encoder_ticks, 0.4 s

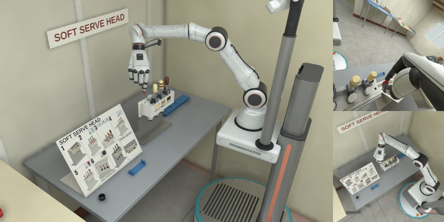R joints -13 34 63 -6 121 -155, 589 248 363, 0 2 -100, -59 81 2, 3, tips 21 48 176, 23 81 178, 9 64 89, -15 60 80, -31 60 72. Torso joints 528. Base. Camera -223 1450 1128, 41 -74 -53, -87 -50 1
1898,2431,2764,1974,3428,290,3,21,48,176,23,81,178,9,64,89,-15,60,80,-31,60,72,528,0,0,2048

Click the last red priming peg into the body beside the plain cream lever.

1899,2431,2781,1985,3407,291,0,23,68,170,26,62,172,9,64,89,-15,61,80,-31,59,72,528,0,0,2048
